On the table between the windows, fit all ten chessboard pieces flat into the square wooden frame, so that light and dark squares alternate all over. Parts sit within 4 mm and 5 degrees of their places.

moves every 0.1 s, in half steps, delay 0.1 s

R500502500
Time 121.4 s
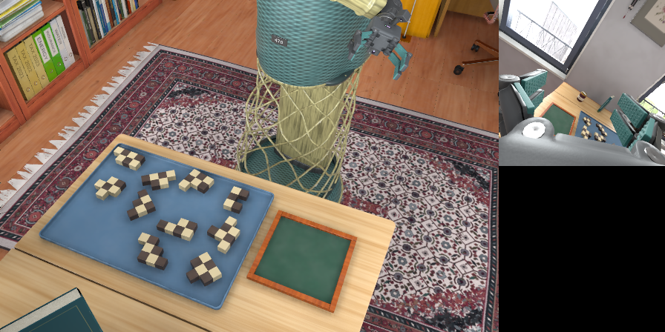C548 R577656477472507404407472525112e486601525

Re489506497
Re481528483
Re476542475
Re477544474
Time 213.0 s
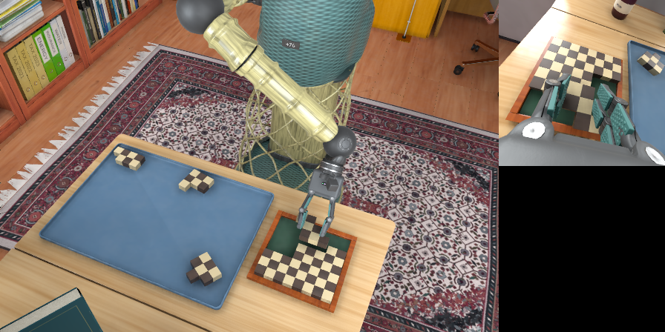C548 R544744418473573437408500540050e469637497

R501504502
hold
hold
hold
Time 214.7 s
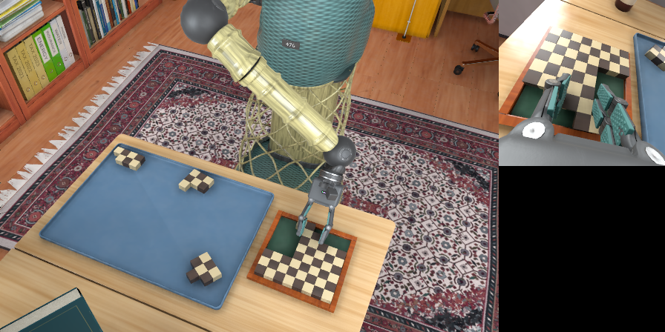C548 R544752417472573438409500541050e472643495

R501502502
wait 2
R500502500500500500510
R500502500500500500509
hold
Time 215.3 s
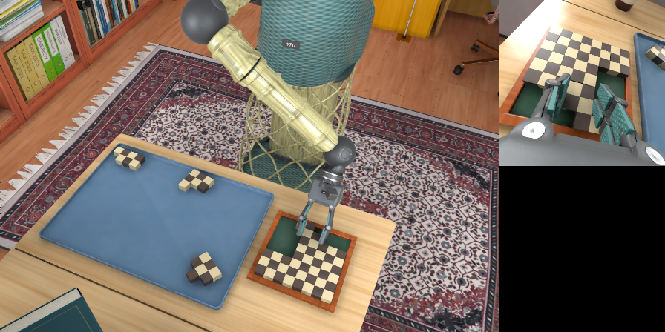C548 R544753417472573438409500541054e472643495

hold
R500500500
R500490500
R498476501500502500508
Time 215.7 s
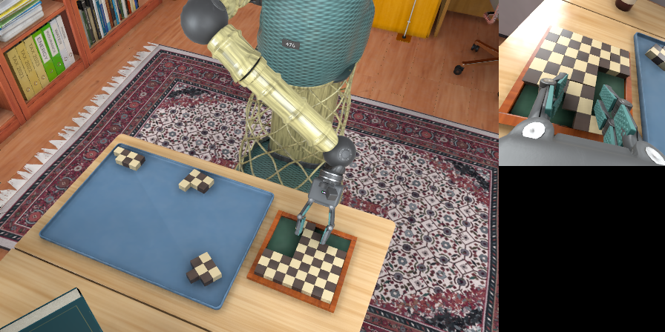C548 R544752417472573438409500541059e471642495

R493458504500504500500
R485448509500508500500
R469452518500518500500
R455464527500526500500
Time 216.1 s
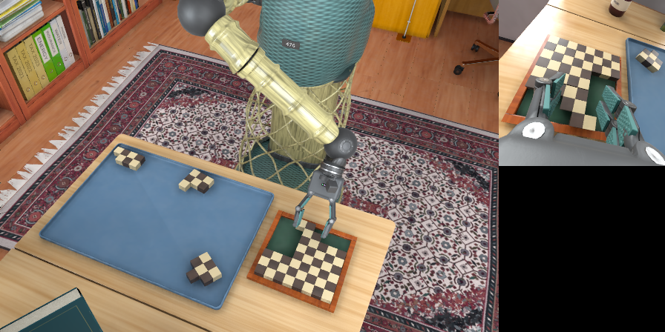C548 R541742419469573439411500545067e468635497

R447480532500532500500
R440490536502538499500e484476512
R440498536502538499500
R438502537501538502500
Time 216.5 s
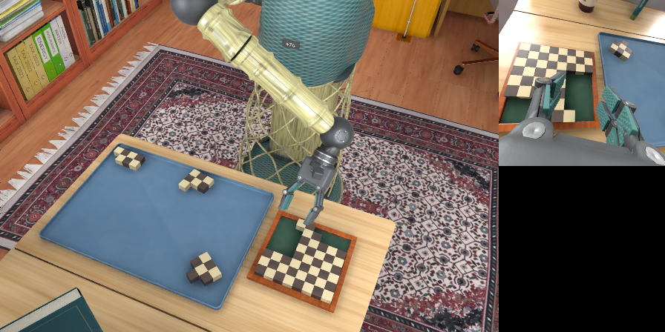C548 R529738426456574449425500566067e464632500

R438504537503538501500
R440504536502540499500
R438504537500540500500
R439504538501538502500
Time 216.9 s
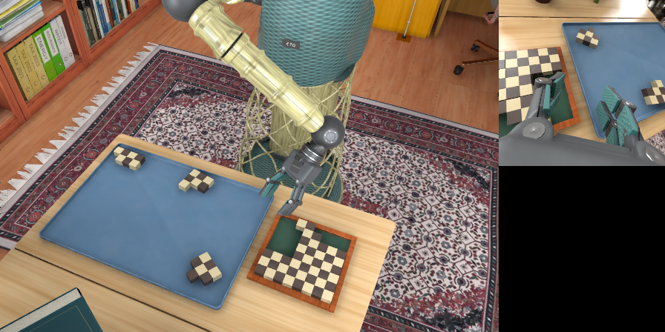C548 R516738434444574464446501584067e459632501

R441502537503538501500
R441502537502538499500
R440504536500538500500
R440504536500540500500
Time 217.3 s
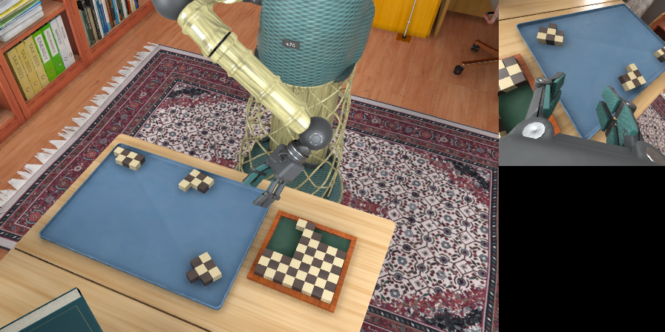C548 R503738443436575481472500596067e451632504

R441504537502538499500
R441504537502538499500
R441502537500538500500
R440502536500538500500
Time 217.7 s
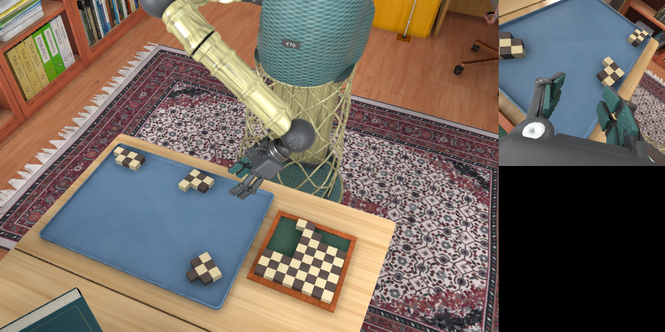C548 R490738451434575500501500600067e442632507

R441502537500538500500
R443502536502538499500
R443504536502538499500
R441504537500538500500e471470529
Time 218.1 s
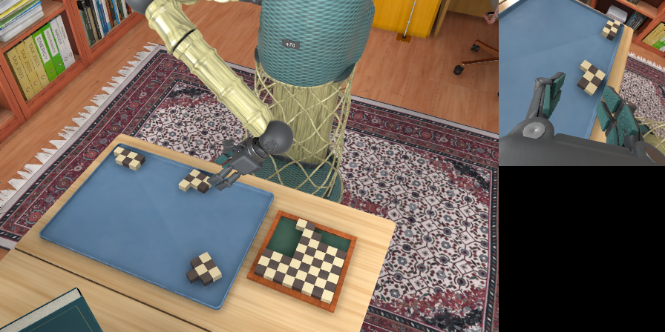C548 R477738459438576519529500596067e432633513

R444508535500534500500e478464529
R451510531500530500500e488462526
R456522528500524500500e512452516
R464528521500516500500e528446509
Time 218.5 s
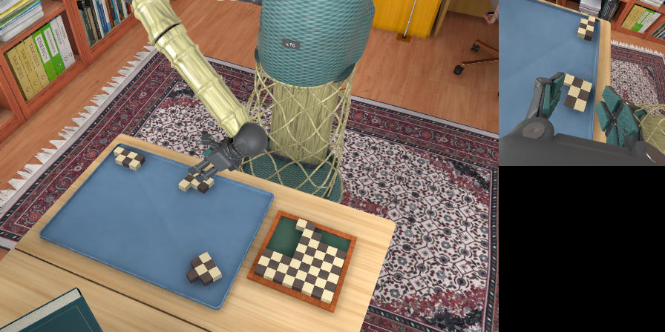C548 R465740467445576533552500586067e430626517

R478528513500508500500e527462503
R491522505e516480500
R497514502e508486502
R500506500
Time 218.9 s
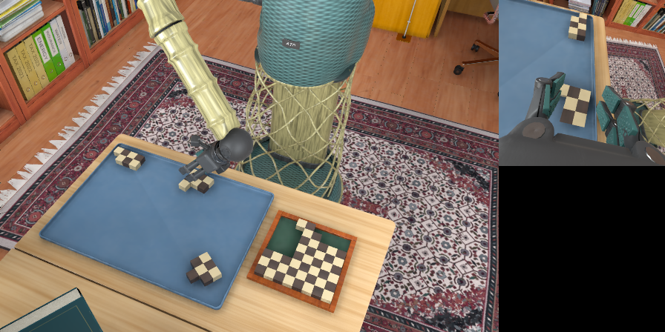C548 R461745470447576536556500583067e435622516

hold
hold
hold
R498514504e505490501
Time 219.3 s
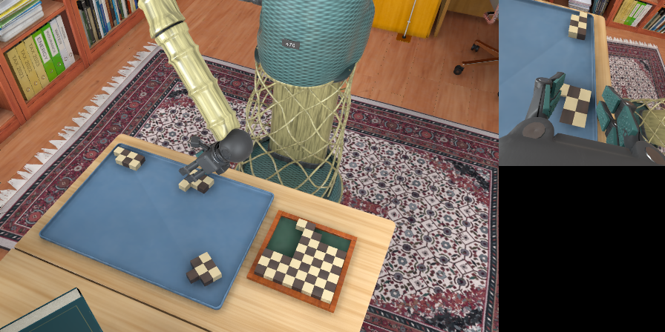C548 R461746469447576536556500583067e435622516

R498526508e515488498
R500528504e520490495
R502526499e518492494
R500520500e510496497
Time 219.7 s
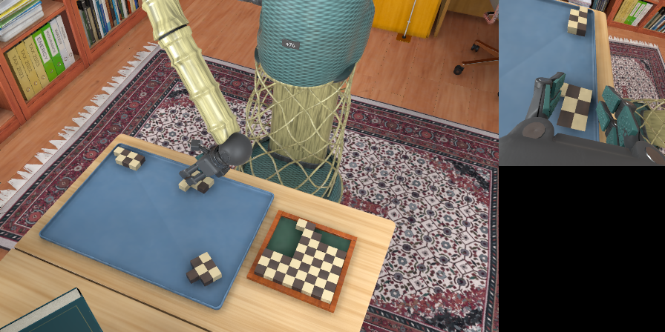C548 R461751470446576536556500583067e439622513

R501512502e504492502
Re500490504
R500502500
R500502500500500500460
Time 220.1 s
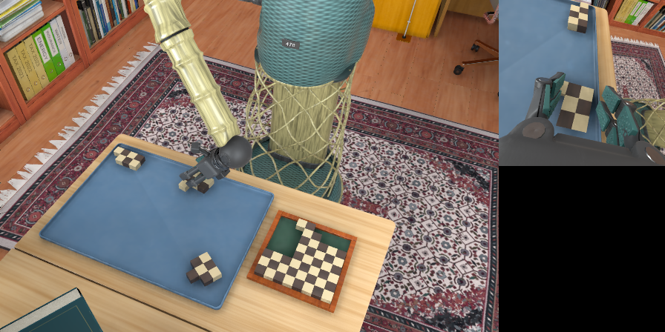C548 R461752470447576536556500583067e439623513

R500502500500500500460
R500502500500500500460
R500502500500500500490
R500500500500500500490
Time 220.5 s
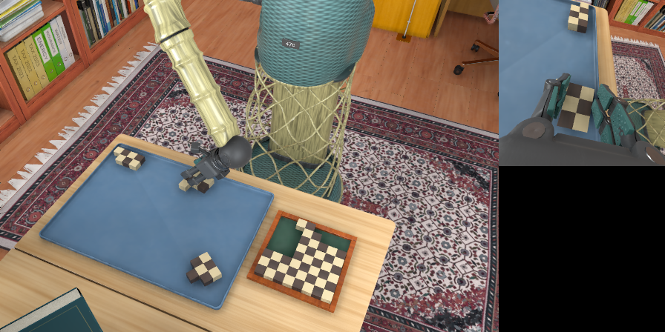C548 R460752470447576536556500583050e439623513

R500490500500500500490
R503476501
R505462497500498500500
R508454493500494500500
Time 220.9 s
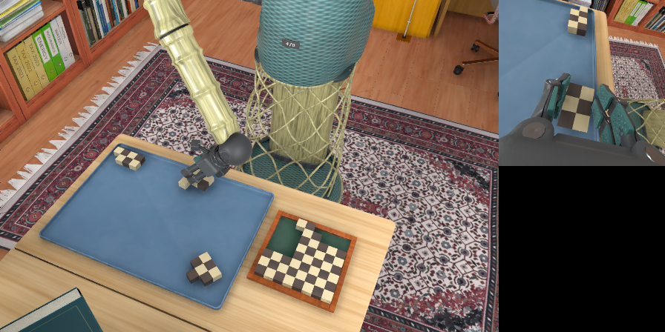C548 R461747470446576536555500583050e439619515

R514462485500486500500
R522476478500478500500
R525486476500470500500
R525492476500464500500
